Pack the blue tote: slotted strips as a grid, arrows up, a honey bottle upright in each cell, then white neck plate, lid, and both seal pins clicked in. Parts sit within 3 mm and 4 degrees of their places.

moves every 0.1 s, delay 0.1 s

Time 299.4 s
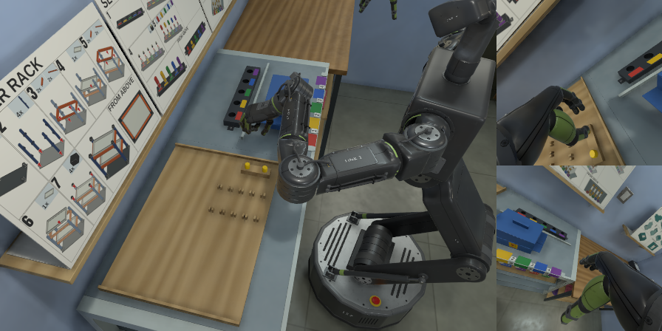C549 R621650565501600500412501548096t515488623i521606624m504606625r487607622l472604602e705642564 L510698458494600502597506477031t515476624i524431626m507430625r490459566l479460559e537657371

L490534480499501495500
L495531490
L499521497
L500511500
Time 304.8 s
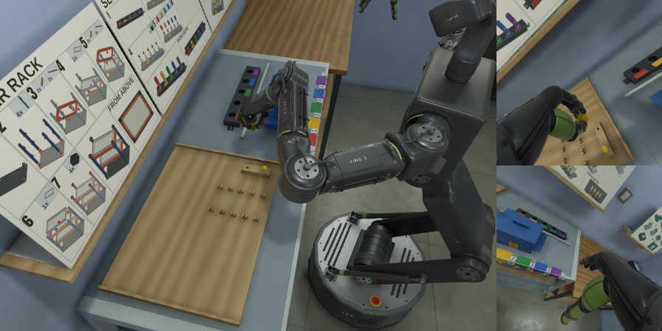C549 R621650565501600500412500548096t515488623i521606624m504606625r487607622l472604602e705642564 L511684460499600501597501478010t515466624i524440625m506441625r490457556l478458551e535650377

L532498546t501489496e493492553
L532500546501500500500t501490497i499506498m499505498e497494555
L532503544t501492497e500497552
L531511542501499500500t501492498m500504498
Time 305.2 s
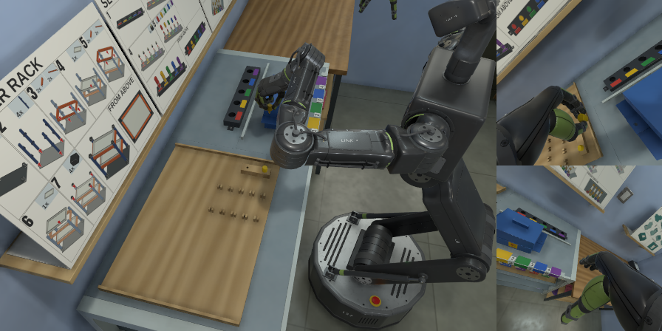C549 R621650565501600500412501548096t515488623i521606624m504606625r487607622l472604602e705642564 L525683480498600501597502478010t515466624i524440625m506441625r490457556l478458551e531647400

L528522538i499505498
L519537524t501491497m500504498
L510545511501500500500t501490497i499505498
L503539502
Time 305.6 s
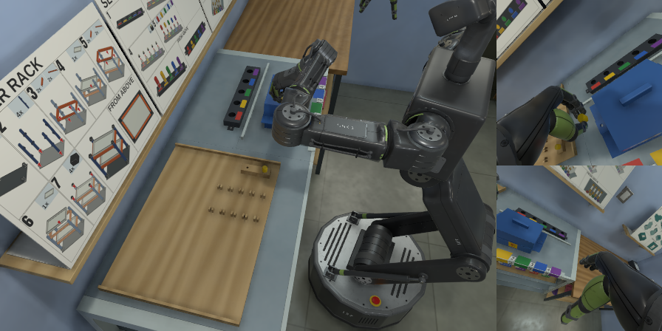C549 R621650565501600500412500548096t515488623i521606624m504606625r487607622l472604602e705642564 L536693496498600501598502479010t515467624i524441625m506441625r490457556l478458551e533651418

L501527499t501488496i499507498m500505498e501513502
L501514498501500501500t501487496m500506498e500504500
L501506498
hold
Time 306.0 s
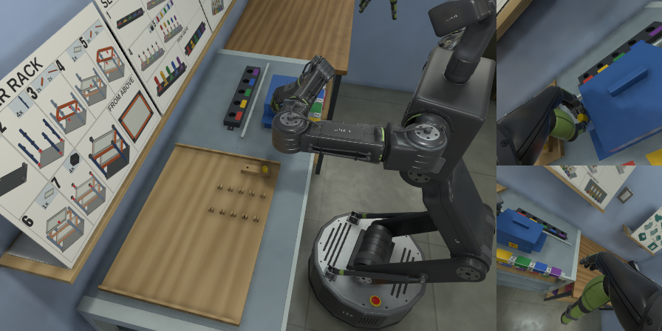C549 R621650565501600500412500548096t515488623i521606624m504606625r487607622l472604602e705642564 L536706497498600502598503479010t515466624i524440625m506441625r490457556l478458551e533658419

Lt500488497
Lt500489497m500505498
L500499499t500490497i499506498
Lt500492498i499505499m500504498
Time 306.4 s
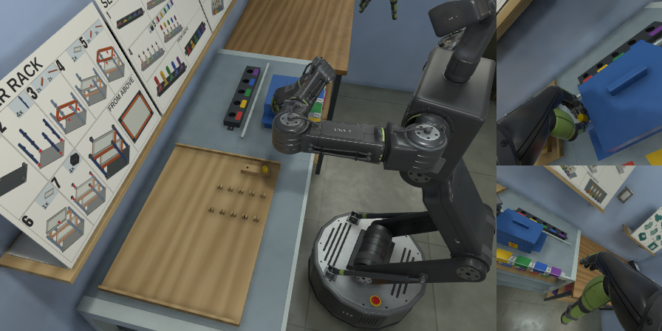C549 R621650565501600500412500548096t515488623i521606624m504606625r487607622l472604602e705642564 L536706497497600503598503479010t514466624i524441625m506441625r490457556l478458551e533658419

Lt500494498i499504499m500503498
Lt500496499i499503499m500502499
Lt500497499i499502499m500501499r500500501l501501501
Lr500501502l501501502
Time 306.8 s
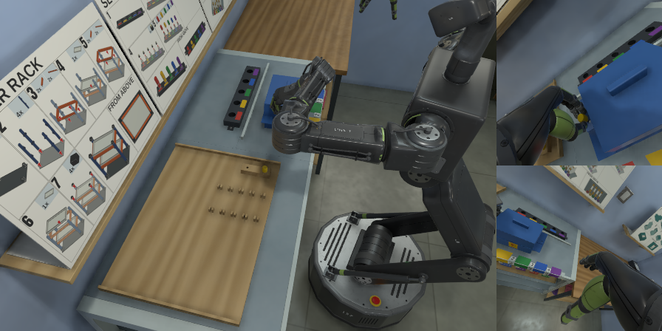C549 R621650565501600500412500548096t515488623i521606624m504606625r487607622l472604602e705642564 L536706497497600503598503479011t514467624i524441625m506441625r490457556l478458551e533658419

Lr500501503
L499500498500499498500t501494498i499503499m500503499
L498502498499499496500t501492498i499504499r500499500
L498504498i499505499m500504499r500499498l500499499
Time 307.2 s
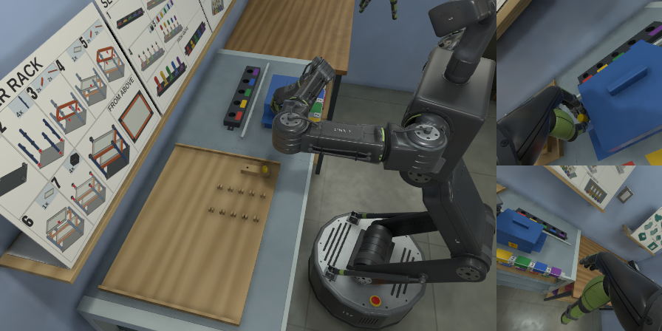C549 R621650565501600500412500548096t515488623i521606624m504606625r487607622l472604602e705642564 L536706497498600502598502479011t514467624i524440625m506441625r490458559l479459553e533658419

L499505499500500498500t501491497l500499498
L500506499r499499498
L501505499500500500500t501493498
L501505498
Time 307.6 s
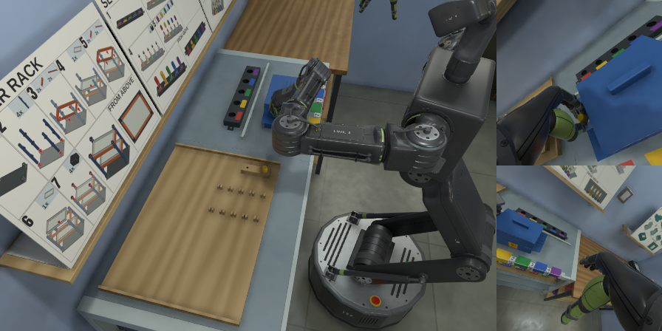C549 R621650565501600500412500548096t515488623i521606624m504606625r487607622l472604602e705642564 L536709497502600502598498479010t514466624i524440626m506441625r490457557l478458551e533660418

L501505498t501494498
L500503499t501494499m500503499
Li499504499
Lt501493498i499504498
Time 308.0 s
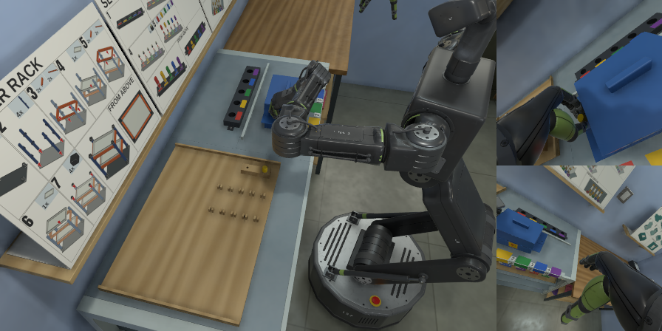C549 R621650565501600500412500548096t515488623i521606624m504606625r487607622l472604602e705642564 L536711497501600501598499480011t515467624i524440626m506441625r490457557l478458551e533661418

L501500498
hold
L501503499
L501507499t501491497i499506498m500504498
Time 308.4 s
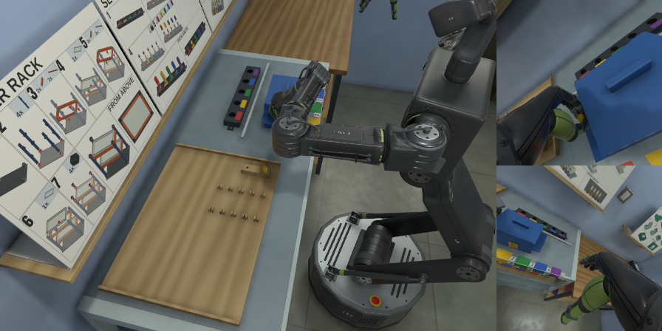C549 R621650565501600500412500548096t515488623i521606624m504606625r487607622l472604602e705642564 L536711497502600501598499479011t515467624i524440625m506441625r489457556l478458551e533661418

L501509499t501487496i499507498m499506497
L501510498t501486496i499508498
L501512498t502483494i498509497m499508497
L501514498t502482494i498509497m500508497r500500499
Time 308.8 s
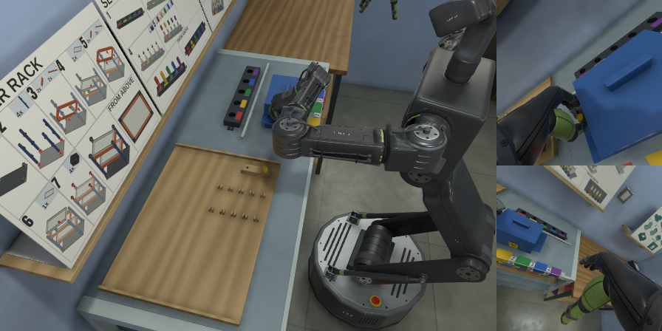C549 R621650565501600500412500548096t515488623i521606624m504606625r487607622l472604602e705642564 L536713497501600502598500480009t514466623i524441625m506441624r489457556l478458551e533662418

L501512499t503484495
hold
hold
Lt502487496i499506498m500505498
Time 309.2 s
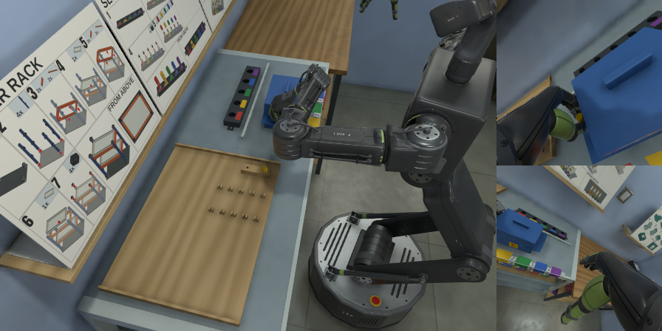C549 R621650565500600500412500548096t515488623i521606624m504606625r487607622l472604602e705642564 L536714497500600502598500480008t514466624i524442625m506442624r490457556l478458551e533663418

hold
L501506498t502488496
L501502498t502487496
L501499499
L501495499t502486496i498507498m500506498
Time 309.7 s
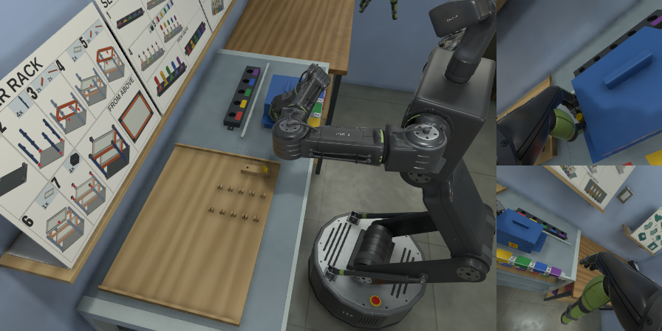C549 R621650565501600500412500548096t515488623i521606624m504606625r487607622l472604602e705642564 L536714497501600502598499480009t514466623i525441625m506442624r490457556l478458551e533663418

L501494499
Lt502487496
Lt502490497i498507498m500505498
L500496499t501492497i498506498
Lt501494498i499504498m500503498
Lt500498499i500502499m500501499
Lt500501500i500499500m500499500
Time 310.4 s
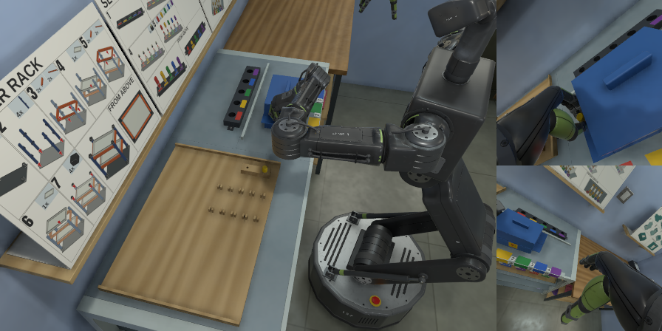C549 R621650565501600500412500548096t515488623i521606624m504606625r487607622l472604602e705642564 L536714497502600501598499479010t514466624i524440625m506441625r490457556l478458551e533663418

Lt500502500i500497500m500497500
Lt500504500i500495500m500495500
Lt501507500i500493500m500493500r500501502l500500502
Lt501505500i500495500r500502506l500501503
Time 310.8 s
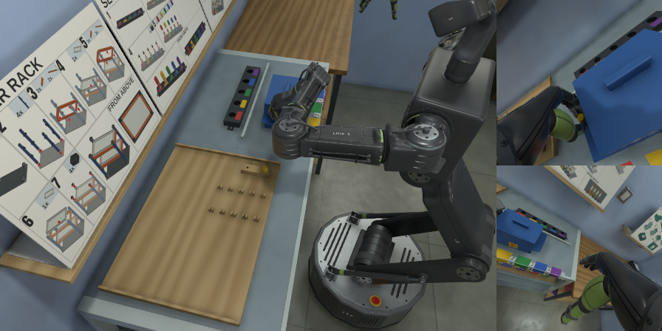C549 R621650565501600500412500548096t515488623i521606624m504606625r487607622l472604602e705642564 L536713497502600502598499479017t514469624i524436625m506437625r490457556l478458551e533662418

Lr500501504l500501504
L501499498i499500500r500501503l501502506
L501493498r500502504
L500486499
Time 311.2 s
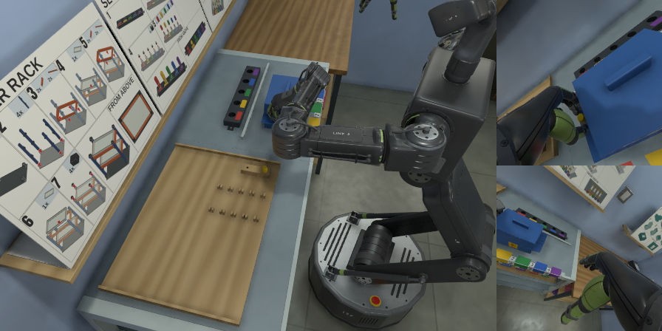C549 R621650565501600500412500548096t515488623i521606624m504606625r487607622l472604602e705642564 L536713497502600501598499479025t515473624i524432625m506432625r490459561l478460556e533662418

L500483499e499489500
L500484499r500500502l500500501e499488500
L500489499
Lr500499501
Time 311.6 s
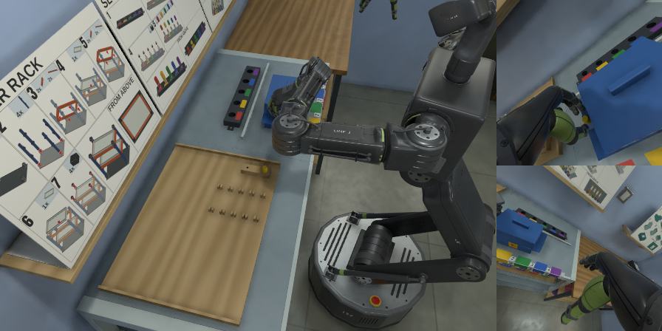C549 R621650565500600500412500548096t515488623i521606624m504606625r487607622l472604602e705642564 L536707497502600501598499479025t515473624i523433625m506432625r490461564l479461559e533659418

Lr500499501
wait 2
Rr500499500
Ri501500500m501500500r500482501l500495503
Ri502500500r501452490l503467506
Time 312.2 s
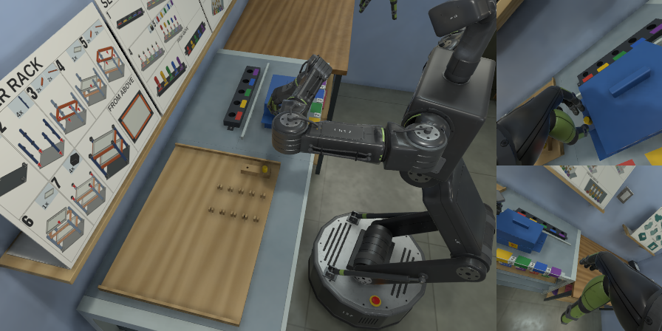C549 R621650565501600500412500548096t515488623i521606624m504606625r487607622l472604602e705642564 L536706497502600501598499480025t515473624i523433625m506432625r490460566l478461559e533658418

Rm502500500r502437461l507440489
Ri502500500r502455449l507442460
Rr501481459l502469454
Rl501494468
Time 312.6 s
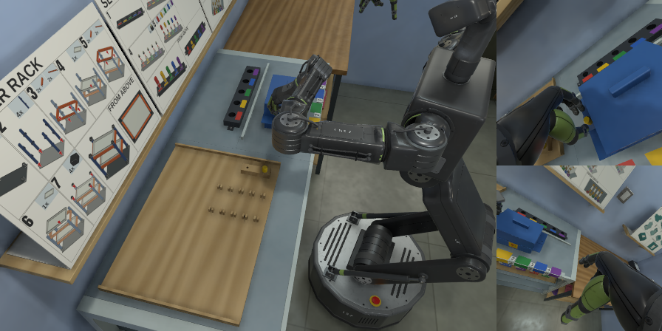C549 R621650565501600500412500548096t515488623i523605624m506606625r489542588l478545592e705642564 L536706497502600501598499479025t515473624i523433625m506432625r490460566l478461559e533658418

Rr501500496l501501491
Rr501500498l501500498 L501498498
Rr500500498l501500498 L501488498
Rr500500498l500500498 L500476498t500506500i500495500m501495500
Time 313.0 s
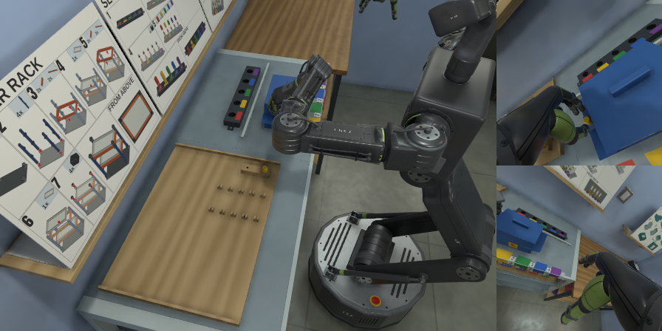C549 R621650565501600500412500548096t515488623i524605624m506606625r490540570l479539562e705642564 L536706497502600501598499479025t515473624i523433625m506432625r490460566l478461559e533658418

Rr500500498 L497469491t500508500i500493500m501493500
Rr500500498l500500499 L495468482500499500500
L490476467500498500500m500497500
L487485454500498500500e495493456
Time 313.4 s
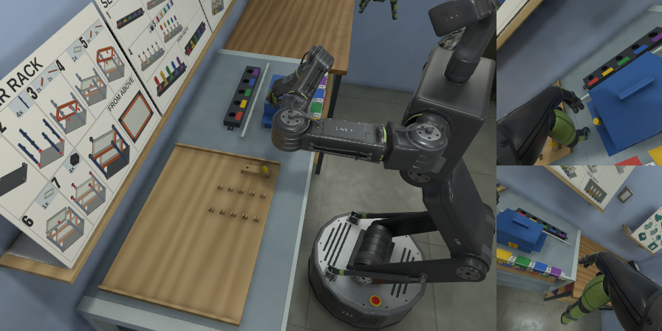C549 R621650565501600500412500548096t515488623i524605624m506606625r490540567l479539560e705642564 L534693492502600502598499480039t515480624i523426625m507426625r490460566l478461559e532652411

L485492447500498501500e497496447
L485495447499498501500e501497448
L485496447499498500500
L486495447
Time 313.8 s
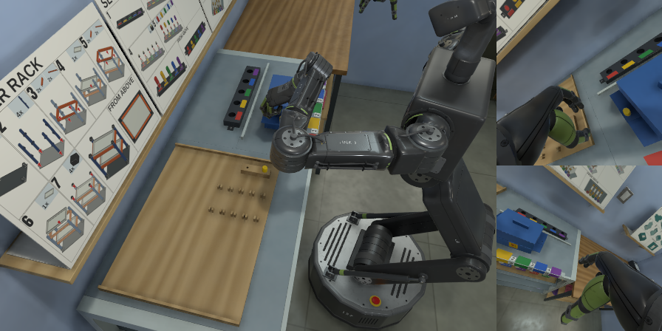C549 R621650565501600500412500548096t515488623i524605624m506606625r490540567l479539559e705642564 L529690473501600501599500483040t515481624i523426625m506426625r490460566l478461559e531651394

L486495447499498500500
L486496447
L487496447500498500500
L488496446500498500500e529499446
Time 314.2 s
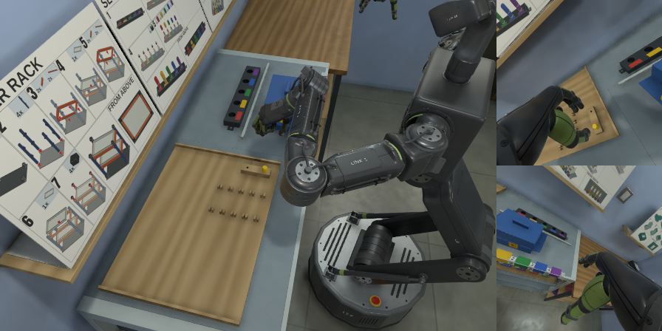C549 R621650565501600500412500548096t515488623i524605624m506606625r490540567l479539559e705642564 L523689450501600501599499486040t515481624i523426625m506426625r490460566l478461559e537652370

L489495446499498501500
L491495446499498501500
L491496446500498500500
L491496447500498500500
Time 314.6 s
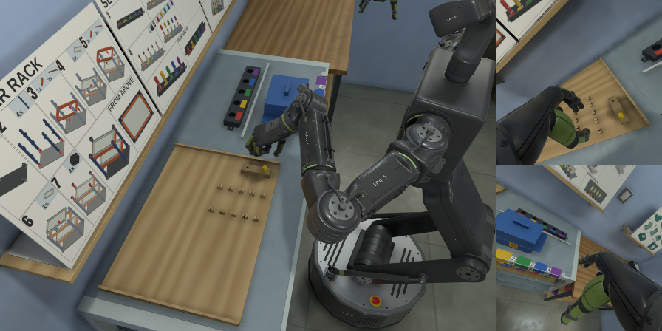C549 R621650565501600500412500548096t515488623i524605624m506606625r490540567l479539559e705642564 L518687424500600501599500489040t515481624i523426625m506426625r490460566l478461559e556652343

L492496447499498500500
L493495447499498500500
L494495446499498500500
L495496448500498501500
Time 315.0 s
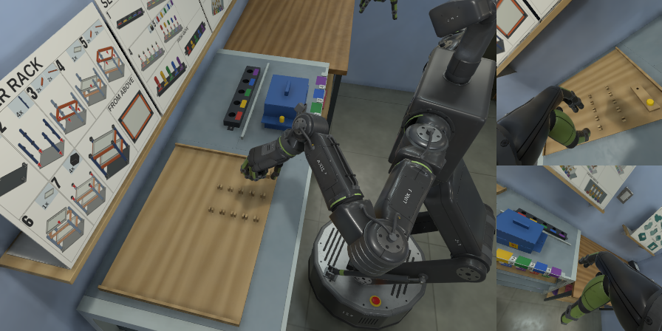C549 R621649565501600500412500548096t515488623i524605624m506606625r490540567l479539559e705642564 L515686404501600500600499491040t515481624i523426625m506426625r490460566l478461559e571653333

L496496457500498501500e535504484
L498497468e524504490
L498498483e512503496
L499499495
